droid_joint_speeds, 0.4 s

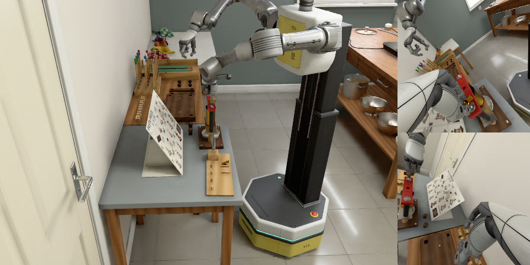R joints -3 106 -11 133 75 -34 27, 496 -422 372, 0 0 -100, 91 42 0, 20, tips 16 26 122, 17 76 123, 7 47 80, -11 43 71. L joints 92 39 -100 110 114 -32 -39, 513 -38 269, 0 1 -100, 33 94 1, 3, tips 16 -37 134, 17 -65 136, 7 -48 68, -11 -47 60. Torso joints 854. Base. Camera 1132 1392 1007, -31 -80 -51, -93 36 0

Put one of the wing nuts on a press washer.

[-0.01, 0.01, 0.00, -0.01, 0.01, 0.01, -0.01, 0.81, 0.000, 0.000, 0.000, 0.000, 0.000, 0.000, 0.000, 0.000, 0.000, 0.000, 0.000, 0.000, -0.01, -0.01, 0.01, -0.01, 0.00, 0.00, -0.01, 1.00, 0.000, 0.000, 0.000, 0.000, 0.000, 0.000, 0.000, 0.000, 0.000, 0.000, 0.000, 0.000, 0.000, 0.000, 0.000, 0.000]
